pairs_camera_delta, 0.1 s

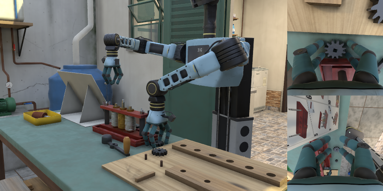R -167 -74 1425, 0 99 15, 73 -10 67, 20, tips 19 -18 131, 19 18 131, -19 18 131, -19 -18 131. L 54 188 1077, 0 99 15, -73 10 -67, 55, tips 19 36 131, 19 -36 131, -19 -35 131, -19 36 131. Base. Camera 363, 0 -99 -15

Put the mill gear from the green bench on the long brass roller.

R: position x=+0 y=+0 z=+0 grip=+1 thumb thumb_x=+0 thumb_y=+0 thumb_z=+0 index index_x=+0 index_y=+0 index_z=+0 middle middle_x=+0 middle_y=+0 middle_z=+0 ring ring_x=+0 ring_y=+0 ring_z=+0 | L: position x=+0 y=+1 z=+0 rotation rx=+0.0 ry=+0.1 rz=+0.0 grip=-8 thumb thumb_x=+0 thumb_y=-6 thumb_z=+0 index index_x=+0 index_y=+6 index_z=+0 middle middle_x=+0 middle_y=+6 middle_z=+0 ring ring_x=+0 ring_y=-6 ring_z=+0 | base forward=+0 left=+0 turn_left=+0.0
